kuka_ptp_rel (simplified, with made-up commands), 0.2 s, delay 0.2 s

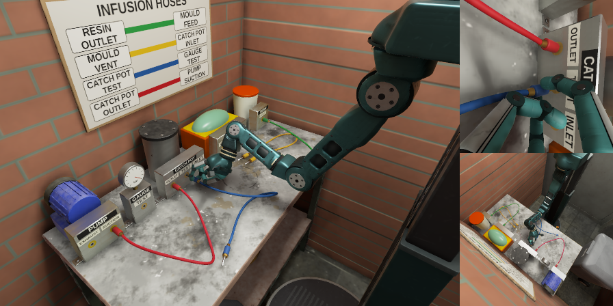R joints -2 19 91 39 -107 16, 568 148 50, 61 46 -65, 79 -39 47, 25, tips 0 30 106, 13 8 149, -15 9 150. Torso joints 710. Base. Camera -16 649 705, 53 -63 -57, -77 -64 0

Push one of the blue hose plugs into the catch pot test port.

PTP_REL {A1 -0.03, A2 1.62, A3 -2.65, A4 -0.19, A5 0.79, A6 -0.63}
GRIP(10.6)
